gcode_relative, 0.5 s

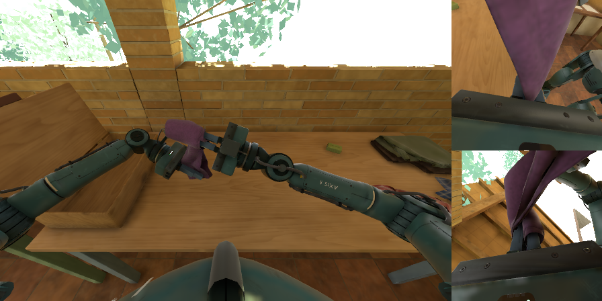R 408 80 393, 25 94 25, -65 35 -67, 4. L 431 81 229, -23 -87 -44, -97 26 0, 6. Base. Head 0 40. Camera 114 0 591, 77 0 -64, 0 -100 0

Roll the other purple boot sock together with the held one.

T1 G91 G1 X1.0 Y-0.1 Z-0.1 A-6.7 B-29.3 C-6.0 S0.3
T2 G91 G1 X-0.7 Y-3.0 Z15.5 A0.0 B0.0 C0.0 S7.4
